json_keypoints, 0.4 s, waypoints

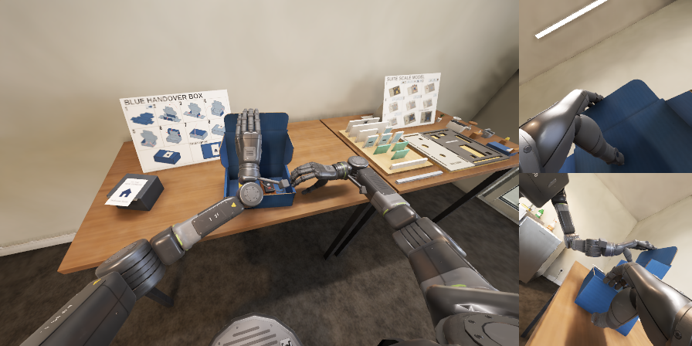R 489 -275 858, 4 75 -66, 2 66 75, 62, tips 15 8 125, 21 85 125, 4 85 125, -13 86 122, -28 88 109. L 618 -134 1034, 97 -22 -8, -8 1 -100, 96, tips 15 12 123, 21 -113 121, 4 -112 124, -13 -112 120, -28 -104 102. Base. Head -14 39. Camera 116 -21 1332, 70 -19 -69, -24 -97 2
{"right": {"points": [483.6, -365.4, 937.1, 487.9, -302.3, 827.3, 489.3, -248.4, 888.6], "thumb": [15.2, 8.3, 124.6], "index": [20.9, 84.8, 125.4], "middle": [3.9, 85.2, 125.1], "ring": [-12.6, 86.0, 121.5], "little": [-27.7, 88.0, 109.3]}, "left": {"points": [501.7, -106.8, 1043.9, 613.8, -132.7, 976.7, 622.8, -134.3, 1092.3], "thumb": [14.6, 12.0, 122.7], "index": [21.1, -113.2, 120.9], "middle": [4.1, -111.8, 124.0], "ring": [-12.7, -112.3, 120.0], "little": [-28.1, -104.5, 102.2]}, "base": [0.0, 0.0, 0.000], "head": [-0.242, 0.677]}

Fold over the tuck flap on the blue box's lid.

{"right": {"points": [481.5, -363.2, 927.9, 485.1, -298.5, 821.4, 487.5, -252.5, 870.9], "thumb": [14.9, 8.3, 124.6], "index": [20.9, 71.7, 124.3], "middle": [4.7, 72.4, 123.2], "ring": [-12.6, 86.6, 121.5], "little": [-27.0, 88.1, 109.2]}, "left": {"points": [484.3, -103.7, 1040.1, 583.7, -126.4, 954.5, 611.6, -132.5, 1066.5], "thumb": [14.8, 12.6, 123.5], "index": [21.4, -98.0, 126.3], "middle": [4.1, -101.3, 125.9], "ring": [-12.6, -101.8, 122.8], "little": [-27.9, -104.0, 102.3]}, "base": [0.1, -0.4, 0.001]}
